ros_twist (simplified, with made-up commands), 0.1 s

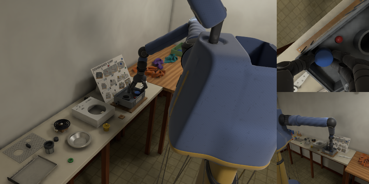R 390 -774 79, 6 -5 -100, 91 42 3, 40, tips 0 -31 176, 15 32 178, -15 31 178. Base. Camera 266 954 1108, 6 -86 -51, -99 -11 8

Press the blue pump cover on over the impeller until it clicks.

twist: {linear: {x: 0.003, y: 0.000, z: -0.019}, angular: {x: 0.00, y: 0.00, z: 0.00}}
gripper: {position: 0.025}
thumb: {thumb_x: 0.000, thumb_y: 0.000, thumb_z: 0.000}
index: {index_x: 0.000, index_y: 0.000, index_z: 0.000}
middle: {middle_x: 0.000, middle_y: 0.000, middle_z: 0.000}
cmd_vel: {linear: {x: 0.000, y: 0.000}, angular: {z: 0.00}}
